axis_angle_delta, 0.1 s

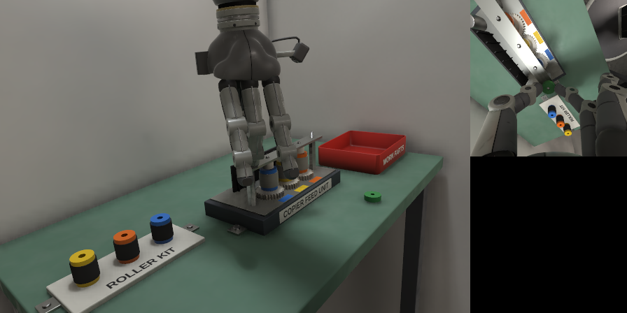R 601 8 123, 0 0 -100, -91 41 0, 22, tips 0 -24 176, 30 104 173, 0 22 179, -30 103 172. Camera 180 319 276, 79 -54 -30, -58 -81 -9

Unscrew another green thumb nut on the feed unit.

position: -0.1 0.1 0.0; rotation: 0.00 0.00 -1.00 11.5; gripper: 2.8; thumb: 0.0 -0.4 0.0; index: 0.0 0.3 -0.2; middle: 0.0 0.2 0.0; ring: 0.0 0.0 0.0
